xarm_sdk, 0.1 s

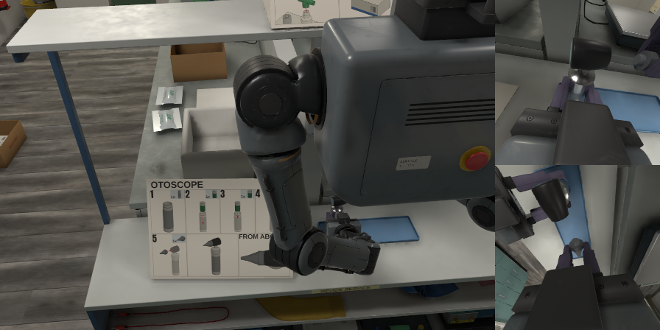R 366 -99 158, 3 -17 -99, 100 -5 3, 23. L 358 -13 79, 91 -4 -41, -4 -100 0, 33. Base. Camera -581 321 1077, 78 -5 -63, -8 -100 -2
right.set_servo_cartesian([366.4, -99.0, 157.7, 178.0, 9.6, 86.8])
right.set_gripper_position(211)
left.set_servo_cartesian([358.1, -12.9, 79.2, 179.8, -66.0, -2.4])
left.set_gripper_position(297)
base.move(0.0, 0.0, 0.0)

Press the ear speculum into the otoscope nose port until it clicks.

right.set_servo_cartesian([361.5, -81.6, 159.7, 180.0, 9.9, 93.6])
right.set_gripper_position(9)
left.set_servo_cartesian([358.2, -12.8, 79.8, 179.8, -66.1, -2.4])
left.set_gripper_position(4)
